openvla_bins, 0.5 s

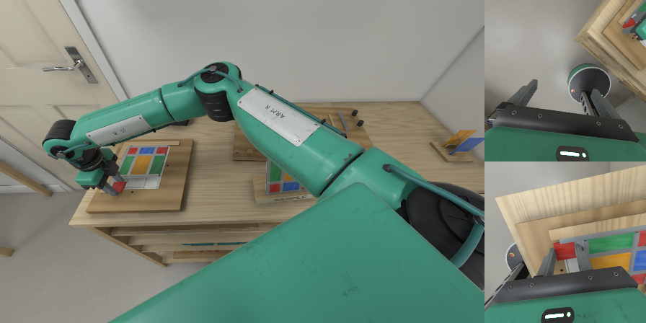R -403 78 592, -1 62 79, -3 -79 61, 39. L -508 147 232, 0 62 79, 88 -37 29, 110. Base. Head -28 52. Camera 549, 0 -62 -79

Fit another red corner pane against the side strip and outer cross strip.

127 128 128 128 128 128 125 128 128 128 128 128 128 255 128 128 128 128 128
